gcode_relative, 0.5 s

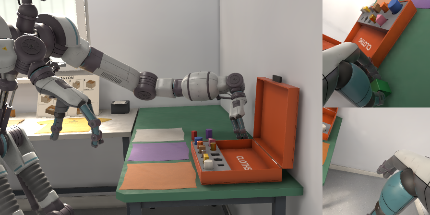R 538 -297 223, 0 0 -100, 100 1 0, 119, tips 21 -14 152, 30 130 154, 6 130 155. L 826 488 43, 27 3 -96, -13 99 -1, 25, tips 22 -33 153, 30 -79 155, 5 -79 155. Camera 1138 -1027 461, -41 89 -18, 91 42 -4

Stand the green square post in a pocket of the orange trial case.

T1 G91 G1 X0.0 Y-0.1 Z0.0
T2 G91 G1 X-1.9 Y-2.9 Z47.7 A0.0 B0.0 C0.0 S10.5
